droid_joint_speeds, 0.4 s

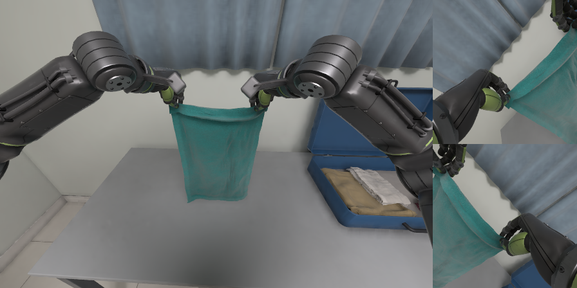R joints 93 36 -55 113 49 -90 45, 534 -118 1269, 46 -1 -89, 86 26 44, 0, tips 16 45 121, 21 60 126, 4 59 125, -13 54 121, -27 55 109. L joints 101 41 -66 109 56 -79 45, 550 114 1273, 46 -1 -89, -84 32 -44, 0, tips 16 -44 122, 21 -60 126, 3 -57 125, -13 -51 122, -28 -53 109. Torso joints 455. Base. Head 0 35. Camera 110 -3 1441, 82 0 -58, 0 -100 0

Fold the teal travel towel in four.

[0.00, -0.02, -0.01, -0.01, -0.01, 0.00, 0.00, 1.00, 0.000, 0.000, 0.000, 0.000, 0.000, 0.000, 0.000, 0.000, 0.000, 0.000, 0.000, 0.000, 0.000, 0.000, 0.000, -0.01, 0.01, 0.00, -0.01, 0.00, 0.01, -0.01, 1.00, 0.000, 0.000, 0.000, 0.000, 0.000, 0.000, 0.000, 0.000, 0.000, 0.000, 0.000, 0.000, 0.000, 0.000, 0.000, 0.000, -0.069, -0.148, -0.020, 0.00, 0.00]
